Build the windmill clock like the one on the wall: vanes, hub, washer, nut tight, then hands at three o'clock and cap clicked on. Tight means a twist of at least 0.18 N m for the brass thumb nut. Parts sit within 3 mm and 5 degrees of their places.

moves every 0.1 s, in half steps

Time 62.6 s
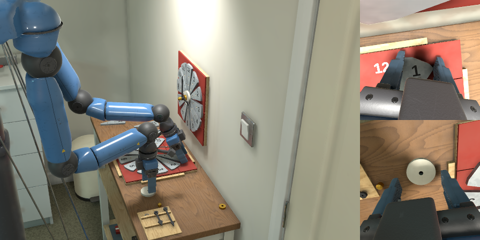C528 R466770617500600500466500594072e400715573 L501772669543590501502500400053e396707671

hold
hold
hold
hold
L499496498
L499488498
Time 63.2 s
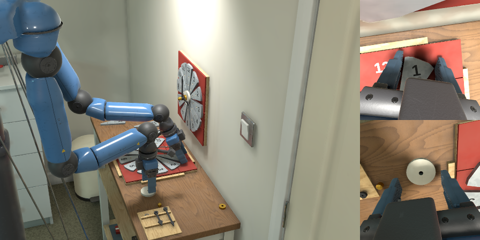C528 R466770617500600500466500594072e400715573 L500772669543590501502500400059e396708671

L497478507
L491472520500496500500
L483476541500492500500
L471488569500488500500
L459498590500484500500
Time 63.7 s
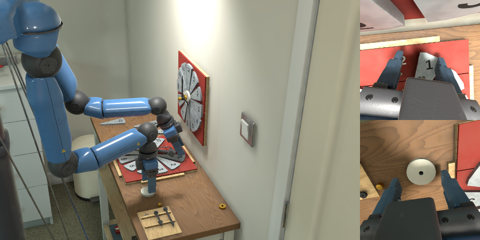C528 R466770617500600500466500594072e400715573 L496766678542591503508500400059e392709673

L454500605500480500500
L451500612500478500500
L451500612501480502500
L450500610501480502500
L450500610500478500500
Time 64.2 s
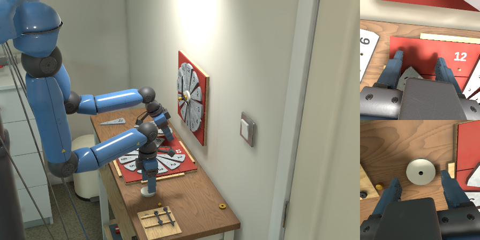C528 R466770617500600500466500594072e400715573 L484766706541591510525500403059e382712679

L451500612500478500500
L449498613503480501500
L450500610503480501500
L452500606500480500500
L458500593500482500500
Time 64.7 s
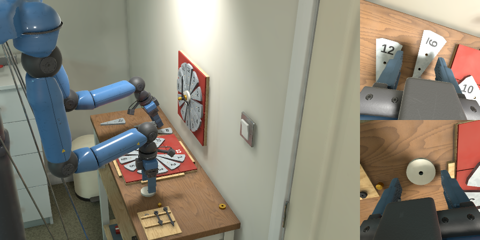C528 R466770617500600500466500594072e400715573 L470766736538591518544500410059e379712685

L467502573501486502500
L480504547501490502500
L490506522
L497506507
hold
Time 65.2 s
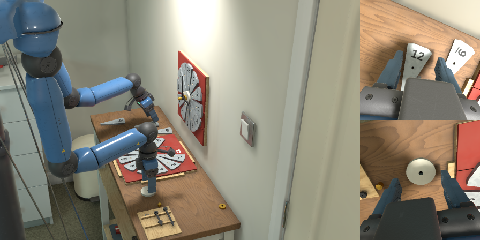C528 R466770617500600500466500594072e400715573 L463768751536591521552500414059e380711688

L500500500
hold
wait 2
L508498505
L518500510
L525508515
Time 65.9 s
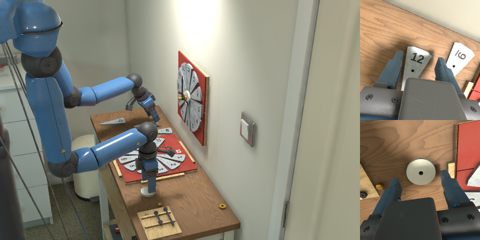C528 R466770617500600500466500594072e400715573 L465768752536591522552500414059e382711689

L524518513
L515528510
L504536502
L500528500
L499518498
